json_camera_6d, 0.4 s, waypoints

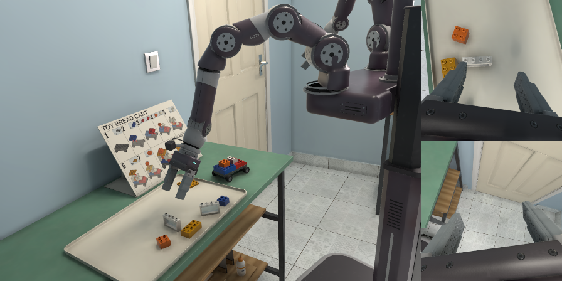R 438 -371 1531, -47 58 67, 23 -65 72, 94. L -118 160 1045, -37 93 -5, -60 -19 78, 76. Base. Camera 611, -9 -93 -35
{"right": {"position": [0.438, -0.371, 1.531], "rotation": [-0.853, -0.491, -0.178, 0.226, -0.653, 0.723], "gripper": 0.094}, "left": {"position": [-0.118, 0.160, 1.045], "rotation": [-0.714, -0.319, -0.624, -0.596, -0.190, 0.780], "gripper": 0.076}, "base": [0.000, 0.000, 0.000]}

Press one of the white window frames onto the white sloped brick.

{"right": {"position": [0.438, -0.371, 1.532], "rotation": [-0.853, -0.491, -0.178, 0.226, -0.654, 0.722], "gripper": 0.094}, "left": {"position": [-0.111, 0.184, 1.017], "rotation": [-0.546, -0.360, -0.757, -0.759, -0.169, 0.628], "gripper": 0.076}, "base": [0.000, 0.000, 0.000]}
